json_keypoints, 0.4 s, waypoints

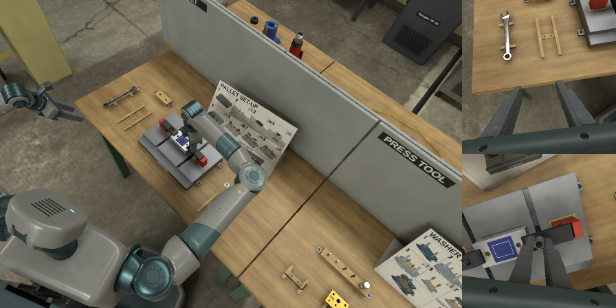R 639 -98 116, 0 1 -100, -76 -65 -1, 17. L 553 417 181, 48 -22 -85, -42 -91 0, 60. Base. Camera 25 -387 1239, 50 9 -86, 34 -93 10
{"right": {"points": [638.6, -99.2, 236.1, 653.2, -86.2, 116.2, 624.6, -110.4, 115.9]}, "left": {"points": [495.6, 443.6, 282.5, 536.7, 380.4, 180.9, 570.2, 452.8, 180.7]}, "base": [0.0, 0.0, 0.000]}

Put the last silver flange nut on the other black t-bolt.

{"right": {"points": [638.7, -99.2, 235.7, 658.3, -82.5, 115.8, 619.6, -114.8, 115.6]}, "left": {"points": [495.6, 443.3, 282.5, 536.7, 380.2, 180.9, 570.1, 452.6, 180.8]}, "base": [0.0, -0.1, 0.000]}
